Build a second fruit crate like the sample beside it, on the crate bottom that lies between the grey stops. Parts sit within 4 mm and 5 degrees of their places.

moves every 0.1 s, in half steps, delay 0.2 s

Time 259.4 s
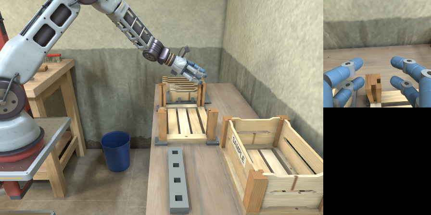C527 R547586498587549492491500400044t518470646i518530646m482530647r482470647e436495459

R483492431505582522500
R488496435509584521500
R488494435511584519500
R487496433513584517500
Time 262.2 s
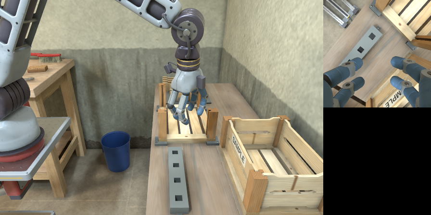C527 R519582396507599509579489560044t518470646i518530646m482530647r482470647e431478403

R499502492498504500500
hold
hold
hold
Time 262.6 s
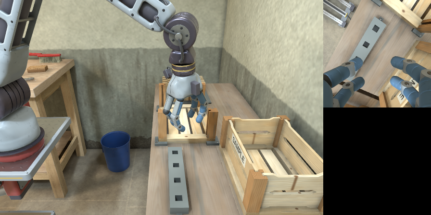C527 R518583393508599507583489555044t518470646i518530646m482530647r482470647e430478403

R500500500 B501500502
B502500508
B505500518
B508500529
B512500539
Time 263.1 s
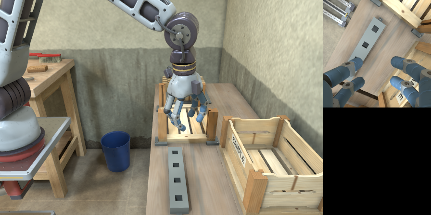C527 R518583394508599507582489556044t518470646i518530646m482530647r482470647e431478404

B515499549
R500500500 B518498558
B520498565
B522497571
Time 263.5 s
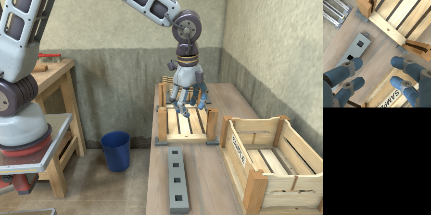C527 R523583417507599508576490564044t518470646i518530646m482530647r482470647e435478417

B524495577
B525493582
B526492585
B526491586
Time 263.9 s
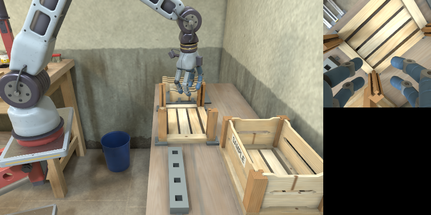C527 R527583459505599509562490578044t518470646i518530646m482530647r482470647e441478441

B526489586
B524487585
B522486583
B520486579
